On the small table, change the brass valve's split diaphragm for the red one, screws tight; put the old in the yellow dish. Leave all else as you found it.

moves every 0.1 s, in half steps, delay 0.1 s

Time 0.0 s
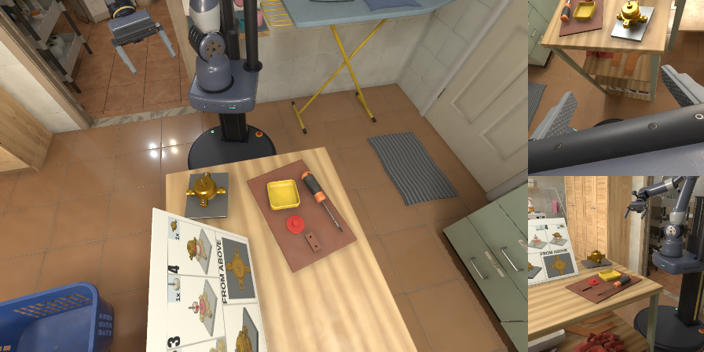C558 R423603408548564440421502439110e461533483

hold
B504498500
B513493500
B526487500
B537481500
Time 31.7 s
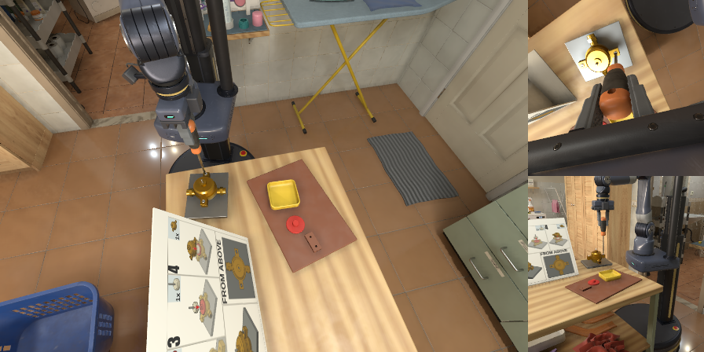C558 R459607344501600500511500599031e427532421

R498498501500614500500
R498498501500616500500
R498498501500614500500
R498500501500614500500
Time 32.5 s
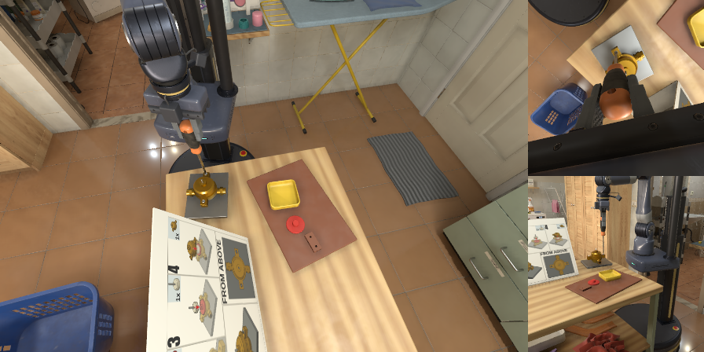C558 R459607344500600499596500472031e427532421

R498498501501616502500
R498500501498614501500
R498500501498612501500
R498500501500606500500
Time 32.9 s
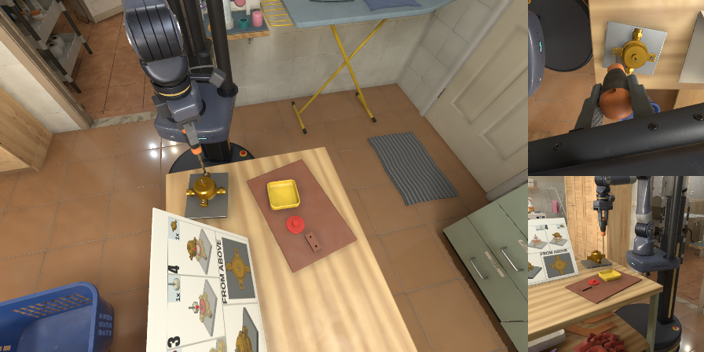C558 R459607344499600500540500409031e427532421

R498506501500568500500
R498510501500514500500
R498508501500454500500
R498504501500408500500
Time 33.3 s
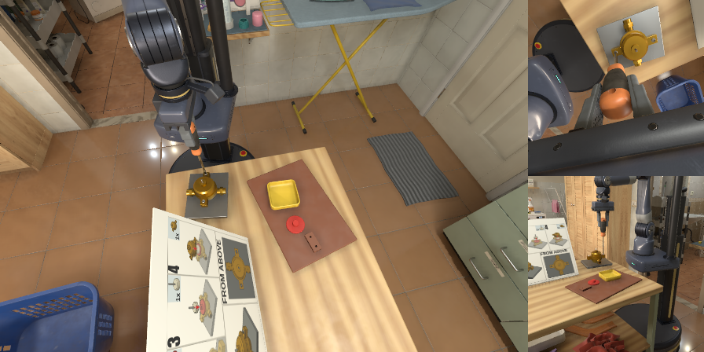C558 R459608344499600500508500400031e428532420

R498502501500388500500
R497502500502382499500
R497502500502382499500
R498502501500384500500
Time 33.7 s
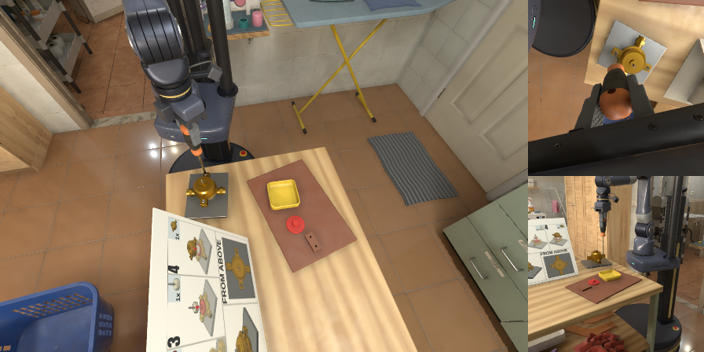C558 R459608344499600499579500439031e427532421

R498502501500384500500
R498502501500384500500
R498502501500384500500
R498502501500382500500
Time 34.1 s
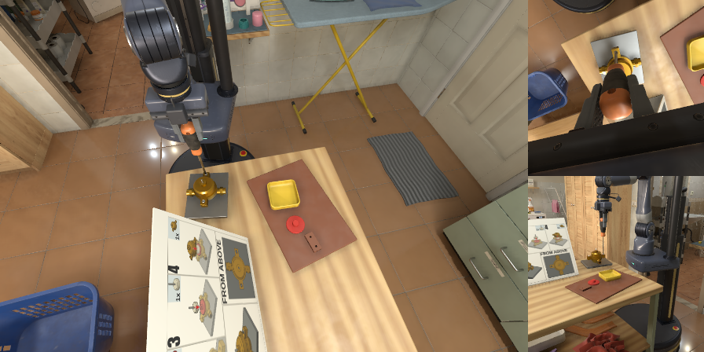C558 R459608344500600498597500523031e427532421

R498502501501384502500
R498502501501384502500
R498502501500384500500
R498502501500384500500
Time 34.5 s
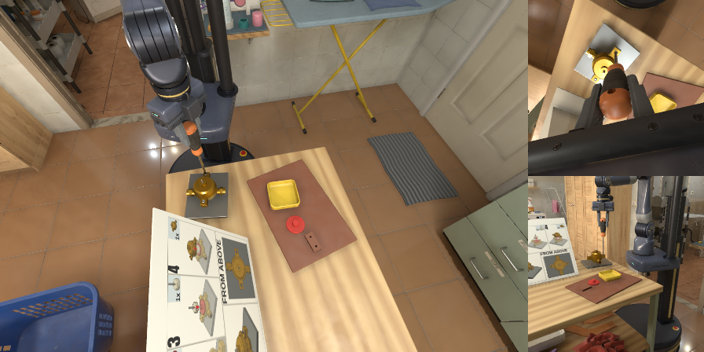C558 R459608344501600499544501590031e427532421

R498502501500382500500
R498502501500382500500
R498502501500384500500
R498502501500384500500
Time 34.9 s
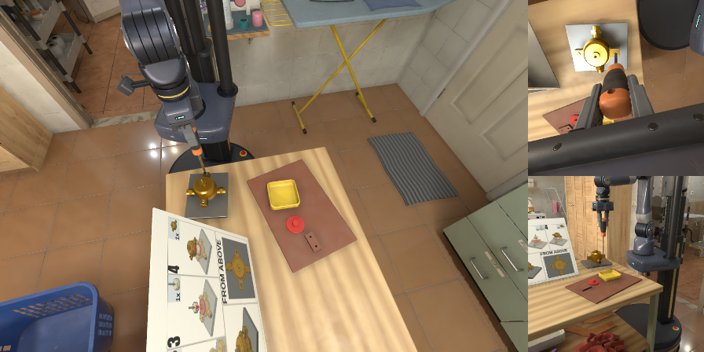C558 R459608344502600500459501591031e427532421

R497502500500384500500
R497502500500382500500
R498502501500382500500
R498502501500390500500
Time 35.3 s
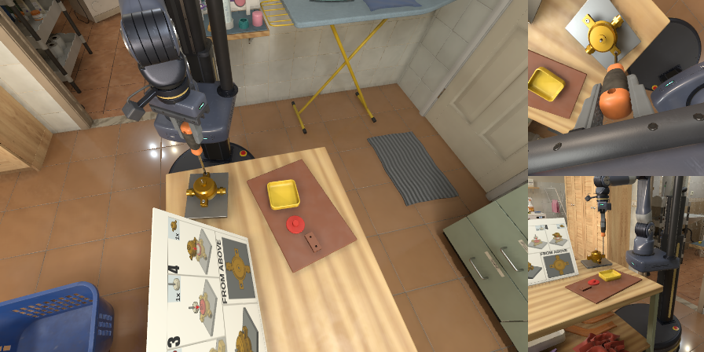C558 R459608344501600501403501526031e427532420

R498502501500434500500
R498502501500476500500
hold
hold
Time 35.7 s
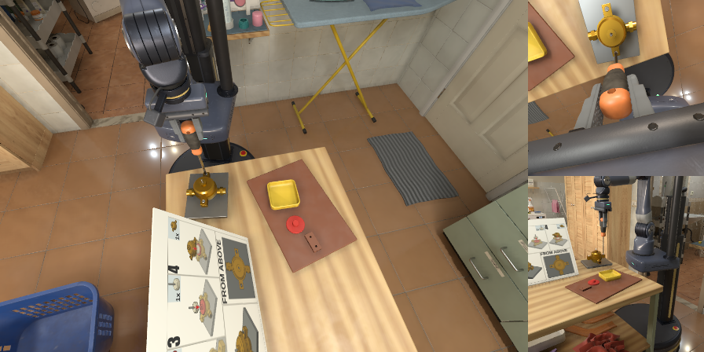C558 R459608344500600501401500485031e428532420

hold
R498496501500506500500
R498490501500518500500
R498490501500556500500
R498494501500594500500
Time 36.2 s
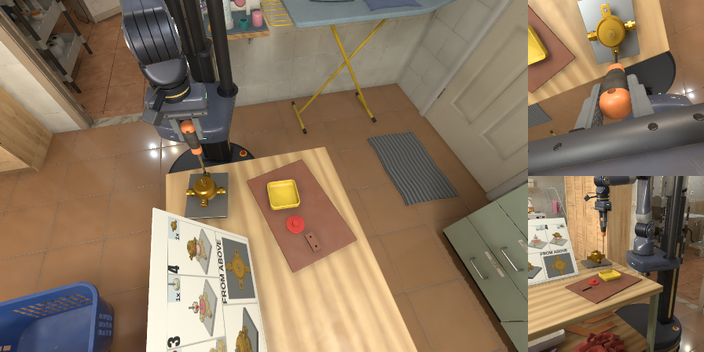C558 R459607344500600501400500492031e427532420

R497498500500610500500
R497498500500614500500
R500498500501614502500
R500498500501614502500
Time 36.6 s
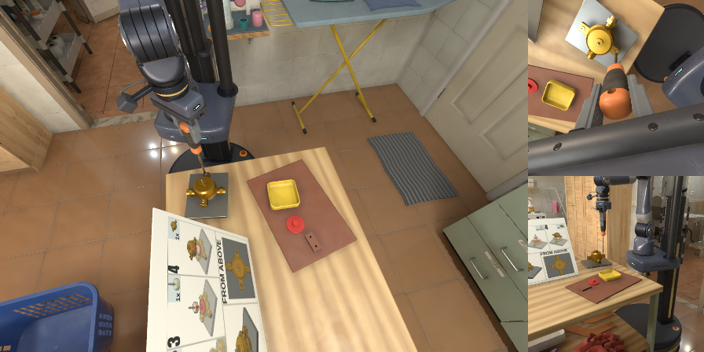C558 R459607344502600501424501565031e427532421

R498500501498614501500
R498500501498614501500
R498498501500612500500
R498498501500614500500
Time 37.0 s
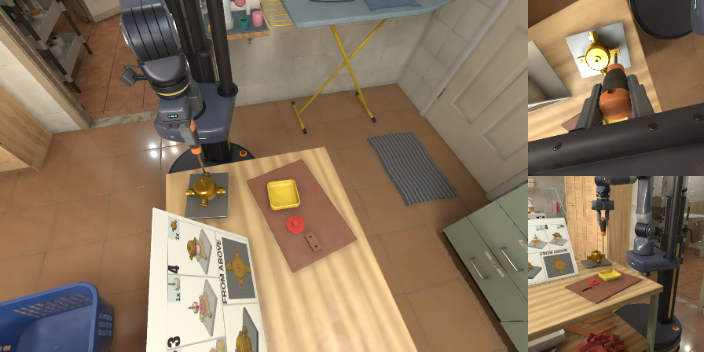C558 R459607344501600499501501600031e427532421

R498498501500614500500
R498498501500614500500
R498498501500614500500
R498500501500614500500
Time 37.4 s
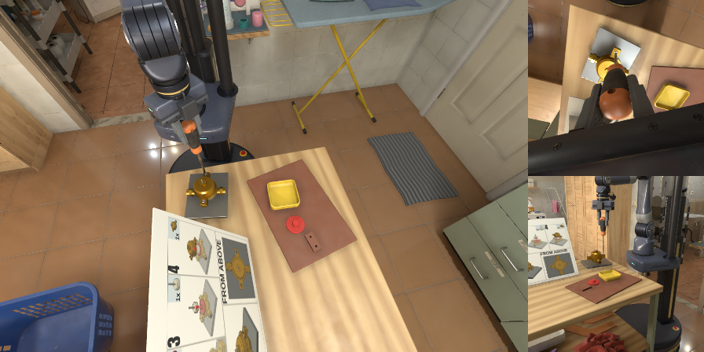C558 R459607344500600499577500564031e427532421

R497500500500614500500
R497498500500614500500
R498498501498614501500
R498500501498614501500
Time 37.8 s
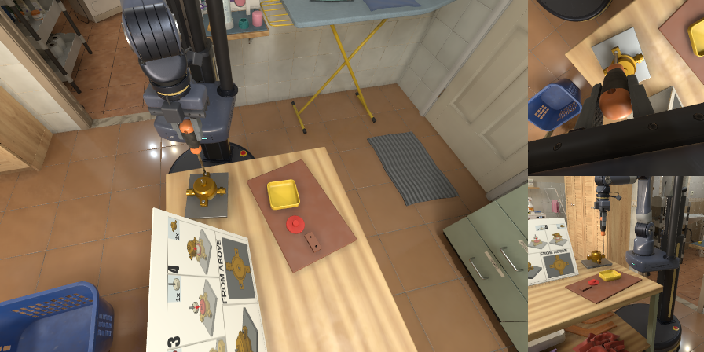C558 R459607344500600499600500493031e427532421

R498500501500614500500
R498498501500614500500
R498498501500614500500
R498500501500608500500
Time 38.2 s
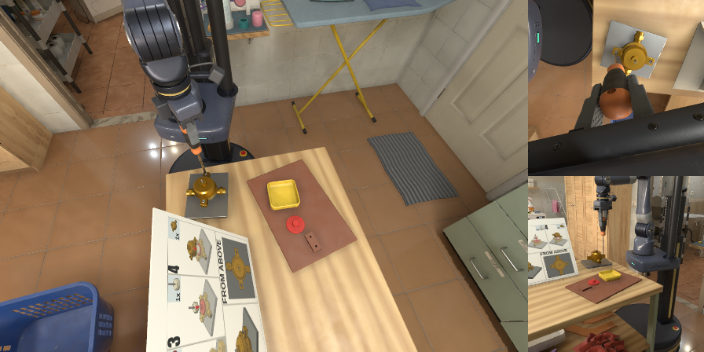C558 R459607344499600500550500413031e427532421

R498506501500564500500
R498510501500514500500
R498508501500454500500
R498504501500408500500
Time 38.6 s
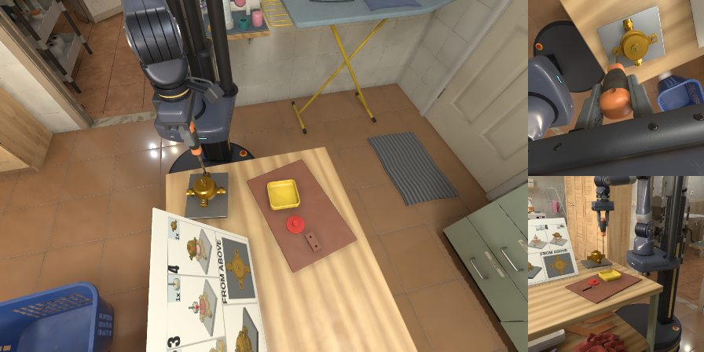C558 R459608344499600500503500400031e428532420

R498502501500388500500
R498502501502384499500
R498502501502382499500
R498502501502384499500
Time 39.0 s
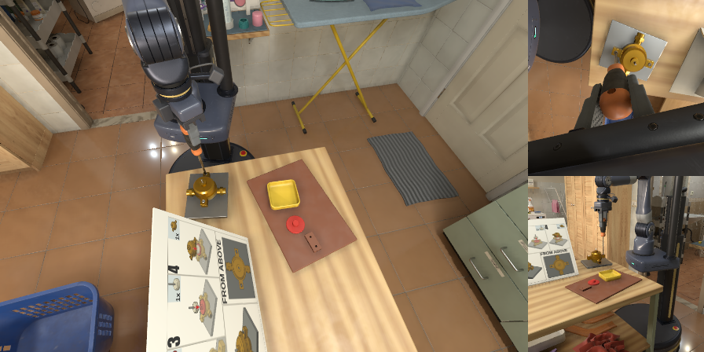C558 R459608344499600499572500431031e427532421

R498502501500384500500
R498502501500382500500
R498502501501382502500
R498502501501382502500
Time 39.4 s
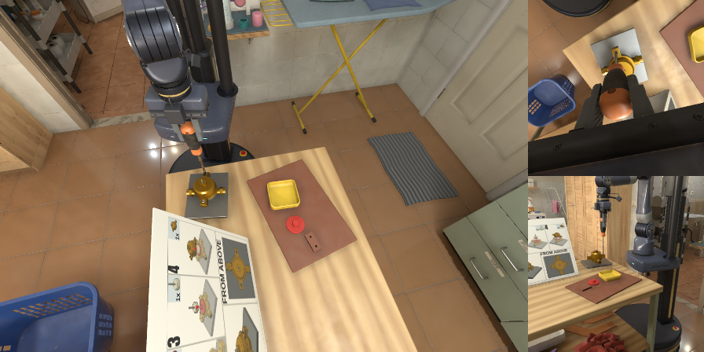C558 R459608344500600498599500511031e427532421

R498502501500384500500
R498502501502384499500
R498502501501382502500
R498502501500384500500
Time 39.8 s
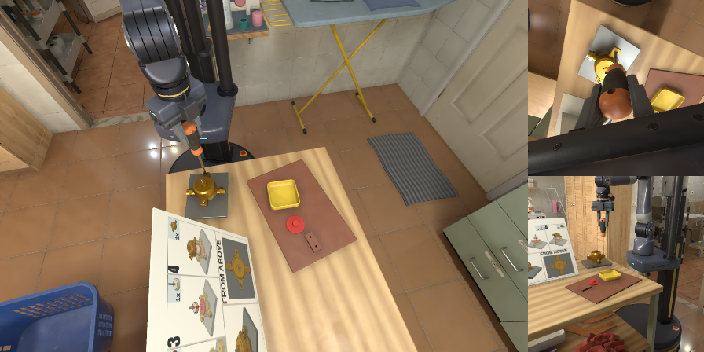C558 R459608344501600499554500584031e427532421

R497502502500382500500
R498502501500382500500
R498502501500384500500
R498502501500382500500
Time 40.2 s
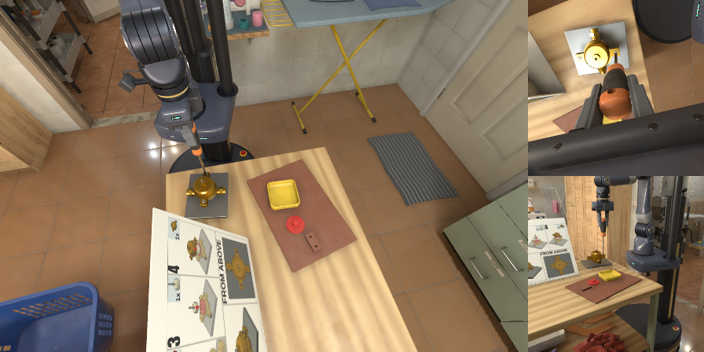C558 R459608344502600500470501595031e427532421

R498502501500382500500
R498502501500382500500
R498502501500382500500
R498502501500390500500
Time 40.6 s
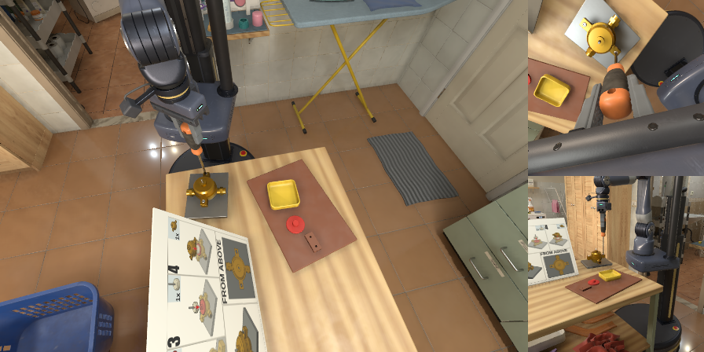C558 R459608344501600501407501537031e427532420

R498502501500434500500
R498502501500476500500
hold
hold
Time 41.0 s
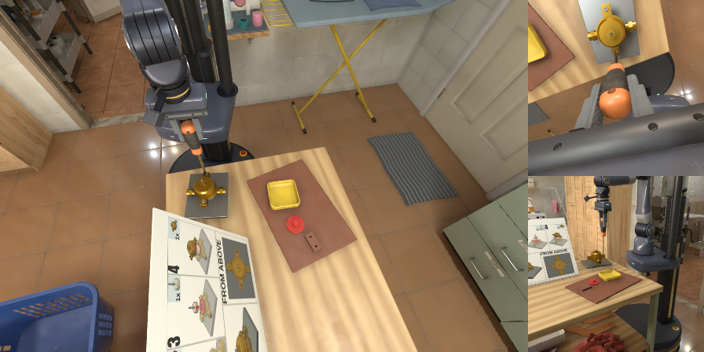C558 R459608344500600501401500486031e428532420

R498496501500504500500
R498490501500518500500
R498490501500552500500
R498494501500586500500
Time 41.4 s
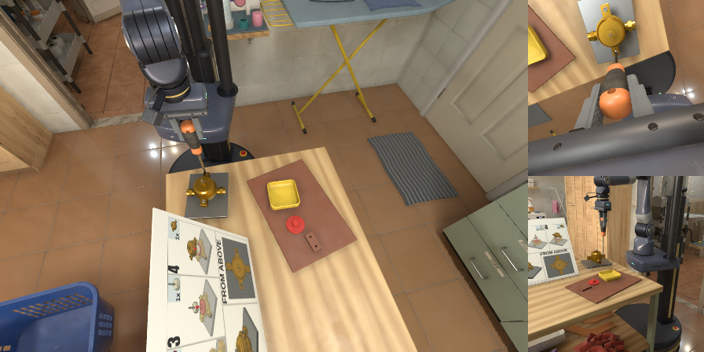C558 R459607344500600501400500492031e427532420

R497498500500602500500
R498498501500604500500
R498498501500606500500
R500498500500606503500
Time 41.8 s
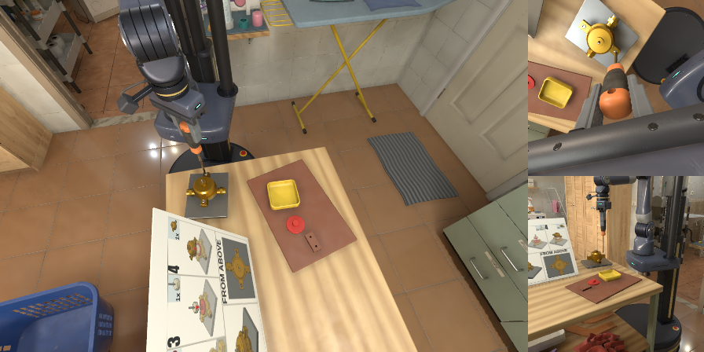C558 R459607344501600501415501552031e427532421

R500500500501604502500
R498500501500604500500
R497498502500606500500
R498498501500606500500
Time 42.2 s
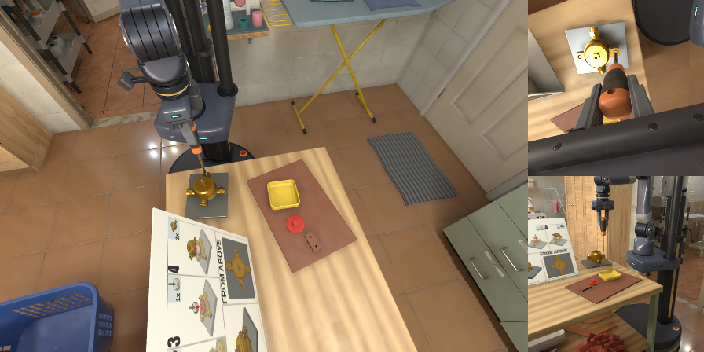C558 R459607344501600500488500599031e427532421

R500498500500604500500
R497498500500606500500
R497498500500606500500
R498500501500606500500
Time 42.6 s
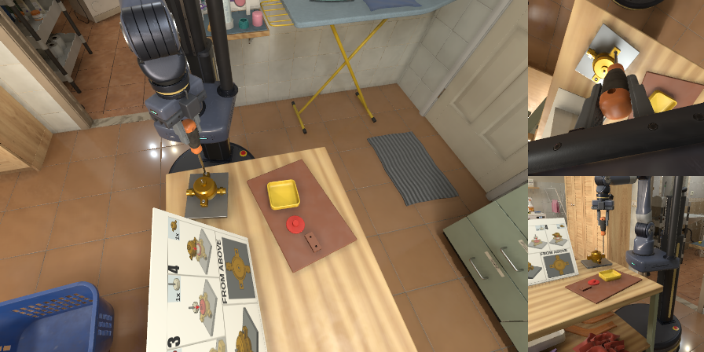C558 R459606344501600499563500577031e427532421

R498500501501606502500
R498500501500598500500
R498506501500560500500
R498510501500512500500
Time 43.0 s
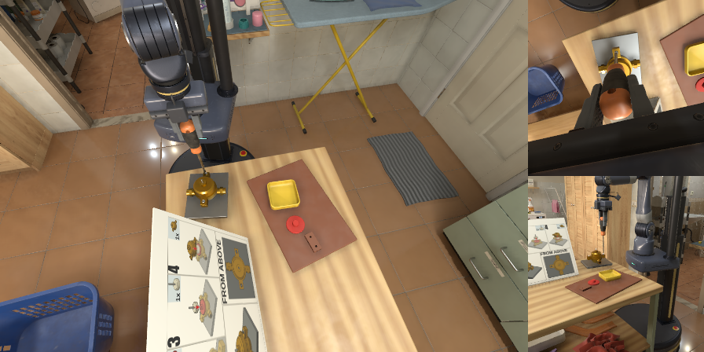C558 R459607344500600499600500509031e427532421

R500508500500458500500
R500504503500414500500
R498502501500394500500
R498502501502390499500
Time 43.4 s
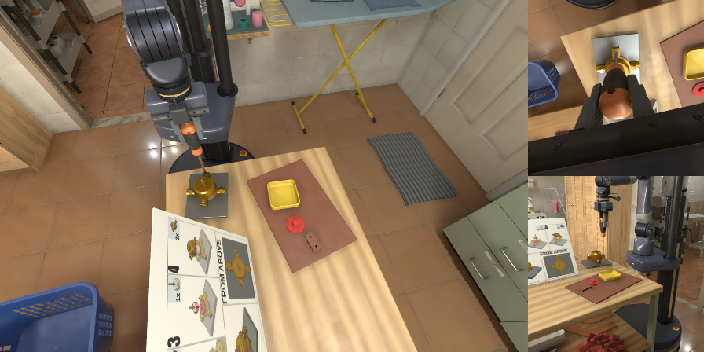C558 R459608344500600498594501534031e427532421

R498502501502390499500
R498502501500390500500
R498502501500390500500
R498502501500390500500
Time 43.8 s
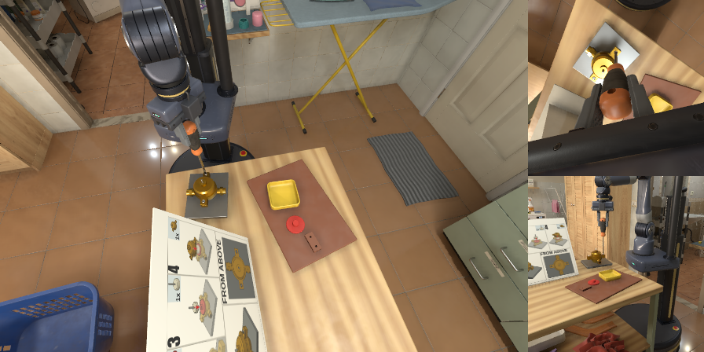C558 R459608344501600499549500587031e427532421

R498502501500390500500
R498502501500392500500
R498502501500390500500
R498502501500390500500
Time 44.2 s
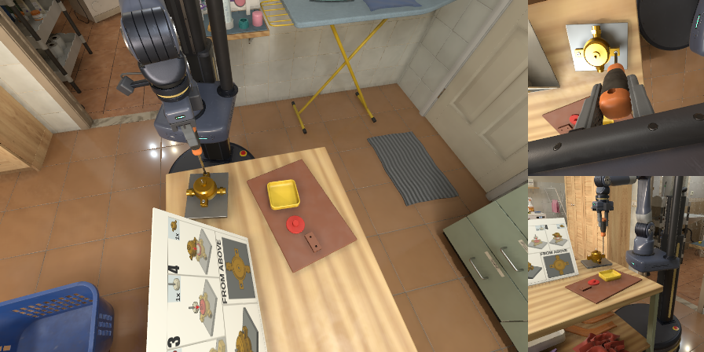C558 R459608344502600500469501595031e427532421

R498502501500390500500
R498502501500398500500
R498502501500436500500
R498502501500476500500
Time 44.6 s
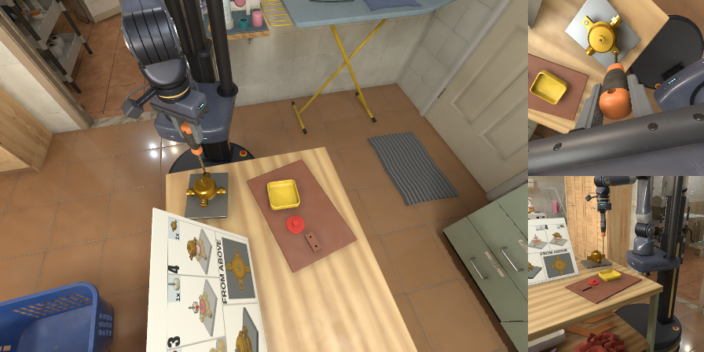C558 R459608344501600501406501534031e427532420

hold
hold
R497500500500506500500
R498494501500510500500
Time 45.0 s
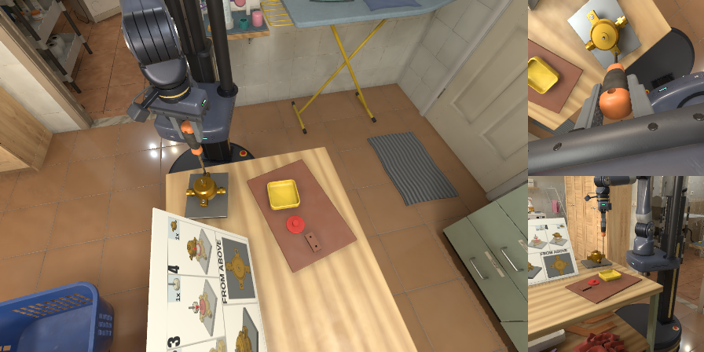C558 R459608344501600501403501524031e427532420

R496482505497510500500
R495470511493514497500
R496468508495548496500
R497472502497584495500
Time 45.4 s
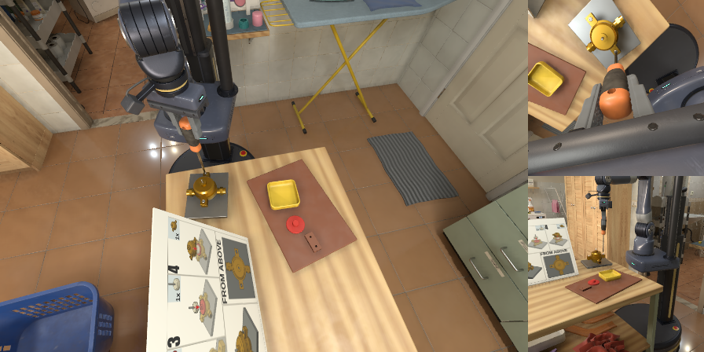C558 R458604345502600498406502533031e426532423

R497476500498600494500
R497478500499602496500
R497480500501604494500
R498480497500604493500
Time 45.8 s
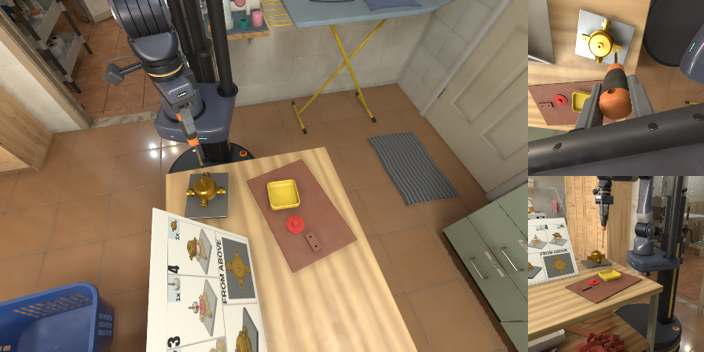C558 R458599345503600495449506586031e425531426

R497486492500602493500
R498492487503604493500
R501496480505604494500
R501498477505602494500
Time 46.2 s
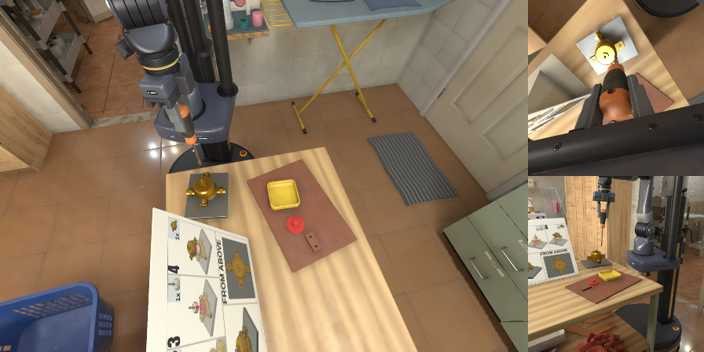C558 R458596343504600493526506596031e425531426

R498500477504602495500
R498498477504602495500
R500498478504604495500
R498498480504604495500
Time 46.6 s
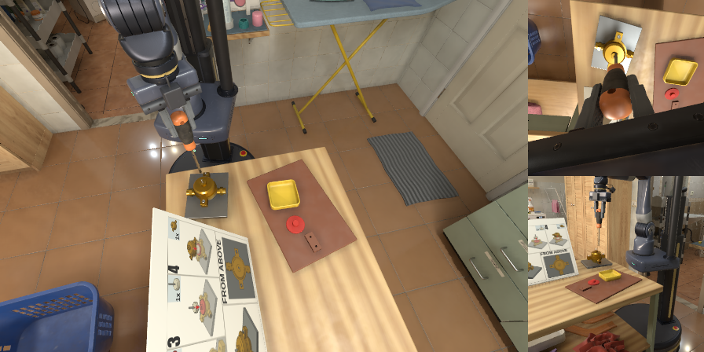C558 R458596338503600494587500549031e427532421

R498500480502604496500
R500500478502602496500
R501498480501604494500
R499498481503604493500
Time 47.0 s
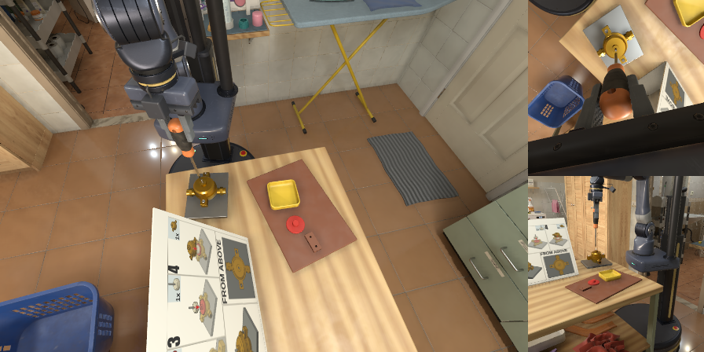C558 R458596333502600494596497473031e429533416

R499498481501602494500
R501500480502604496500
R502500482502604496500
R500506483503602498500
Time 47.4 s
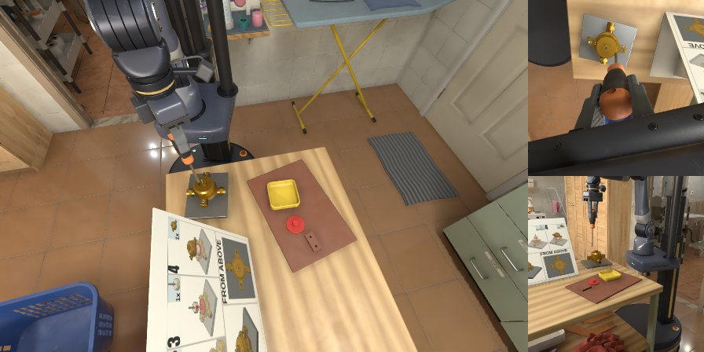C558 R458596328502600495548495412031e430534412

R500510483503604498500
R501514484506604498500
R502516486504602499500
R502516486506598501500
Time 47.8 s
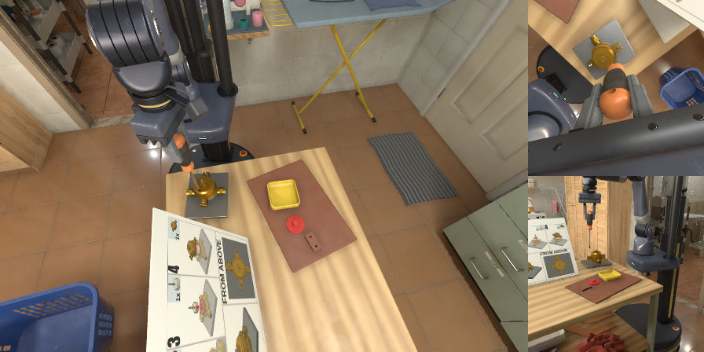C558 R459598325501600497480497402031e432536406

R503512491504580502500
R501510494503556500500
R499504498500530500500
R497500500500510500500
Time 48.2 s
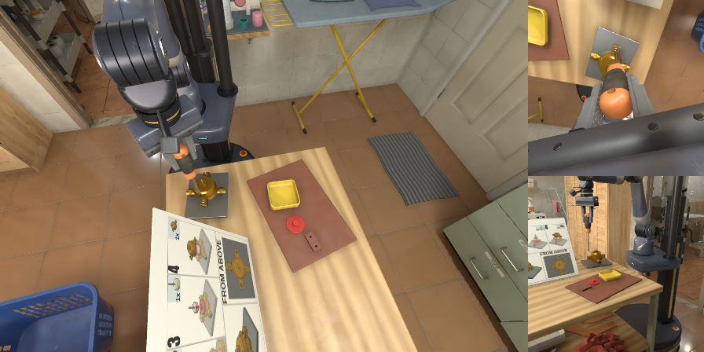C558 R460602322499600501422500438031e433537401

R498498501
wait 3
R500498503
hold
hold
